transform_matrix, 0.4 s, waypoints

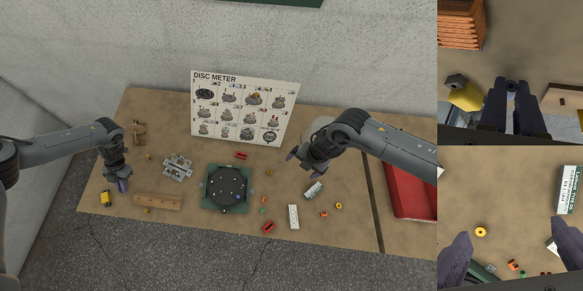R 480 -270 138, 0 0 -100, -56 -83 0, 94. L 337 422 28, -49 5 -87, -9 -100 0, 14. Base. Head 7 66. Camera 219 7 835, 40 5 -91, 12 -99 0
right matrix: 0.827 -0.562 0.001 0.480 -0.562 -0.827 0.002 -0.270 0.000 -0.002 -1.000 0.138; gripper: 0.094
left matrix: 0.870 -0.087 -0.486 0.337 -0.075 -0.996 0.045 0.422 -0.488 -0.003 -0.873 0.028; gripper: 0.014
base: 0.000 0.000 0.000
head: 0.123 1.152

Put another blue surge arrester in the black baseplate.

right matrix: 0.827 -0.562 0.002 0.480 -0.562 -0.827 0.002 -0.270 0.000 -0.003 -1.000 0.138
left matrix: 0.975 -0.212 -0.069 0.340 -0.212 -0.977 0.013 0.311 -0.070 0.002 -0.998 0.062; gripper: 0.010
